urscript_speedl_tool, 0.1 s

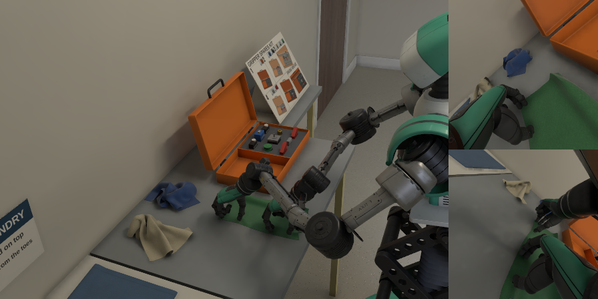R 107 1021 1216, 0 100 -1, -92 0 39, 41, tips 15 19 125, 24 75 125, 6 75 126, -10 40 66, -21 39 59. L -43 1022 1297, -2 100 -3, 92 1 -40, 41, tips 15 -19 124, 24 -75 125, 6 -76 125, -10 -40 66, -21 -39 60. Base. Camera 1838, -3 51 86, 100 6 0

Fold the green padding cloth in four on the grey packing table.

speedl(in_tool([-0.001, 0.001, 0.018, 0.00, 0.00, 0.00]), a=5) # right
rq_move(146) # right
set_thumb([0.000, 0.000, 0.000]) # right
set_index([0.000, 0.000, 0.000]) # right
set_middle([0.000, 0.000, 0.000]) # right
set_ring([0.000, 0.000, 0.000]) # right
set_little([0.000, 0.000, 0.000]) # right
speedl(in_tool([0.000, 0.000, 0.000, 0.00, 0.00, 0.00]), a=5) # left
rq_move(145) # left
set_thumb([0.000, 0.000, 0.000]) # left
set_index([0.000, 0.000, 0.000]) # left
set_middle([0.000, 0.000, 0.000]) # left
set_ring([0.000, 0.000, 0.000]) # left
set_little([0.000, 0.000, 0.000]) # left
set_base([0.000, 0.000, 0.00])
